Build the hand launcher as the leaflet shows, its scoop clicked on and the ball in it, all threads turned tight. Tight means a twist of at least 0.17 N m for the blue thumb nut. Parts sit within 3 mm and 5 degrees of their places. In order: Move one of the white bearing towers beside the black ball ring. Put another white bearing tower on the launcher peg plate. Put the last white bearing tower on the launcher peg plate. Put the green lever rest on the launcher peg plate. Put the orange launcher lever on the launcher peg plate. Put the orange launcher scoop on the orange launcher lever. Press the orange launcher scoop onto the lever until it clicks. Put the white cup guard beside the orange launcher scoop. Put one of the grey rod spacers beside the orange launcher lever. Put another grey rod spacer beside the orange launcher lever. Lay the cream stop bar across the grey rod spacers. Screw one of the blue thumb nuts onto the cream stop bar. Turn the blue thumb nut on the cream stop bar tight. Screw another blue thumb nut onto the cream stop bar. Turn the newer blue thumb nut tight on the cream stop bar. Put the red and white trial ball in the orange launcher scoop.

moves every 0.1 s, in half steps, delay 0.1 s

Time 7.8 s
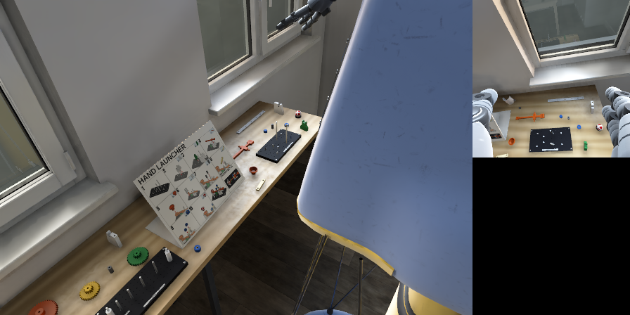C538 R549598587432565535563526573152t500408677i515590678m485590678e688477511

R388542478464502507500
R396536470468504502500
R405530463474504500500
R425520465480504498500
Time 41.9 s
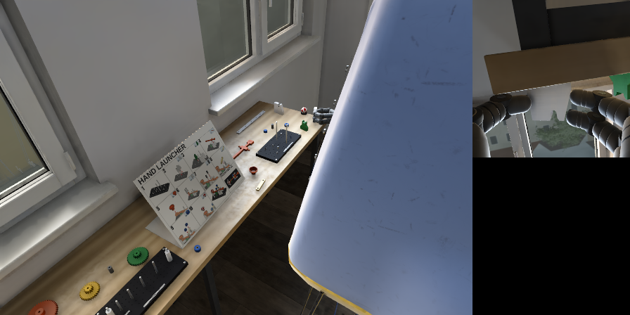C538 R589724622413506548451480415049t500461664i515534660m485532660e631641494

Rt500493510i500507514m500510516
Rt500496506
R498492494i500503505m500503505
Rt500498501
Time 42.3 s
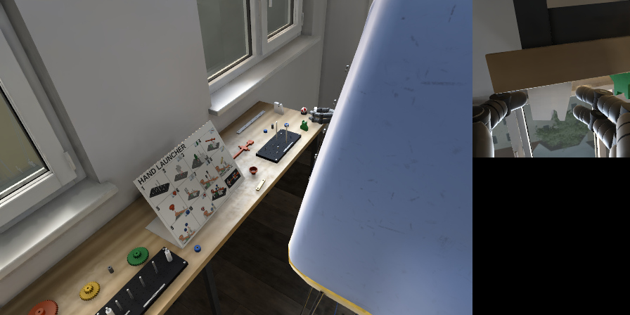C538 R589724623413506548451480415068t500453676i515544675m485544676e631641494

Rt500501499
Rt500500499
hold
hold
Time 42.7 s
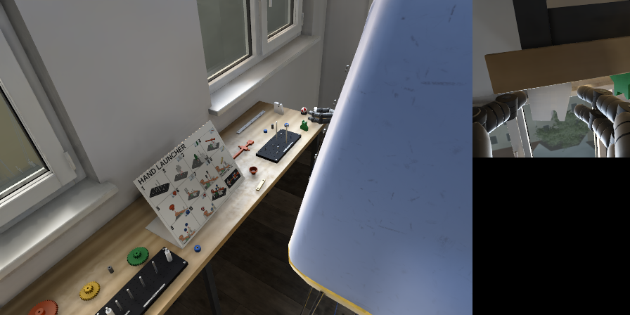C538 R589724623413506548451480415072t500452677i515547678m485547678e631641494

Rt500500501
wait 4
R498488492
hold
hold
hold
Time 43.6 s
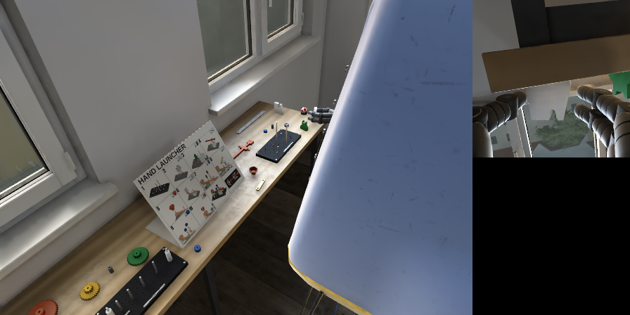C538 R589723622413506548451480415072t500452677i515547678m485547678e633640494

R508486490
R520480482
R538470473
R548462467
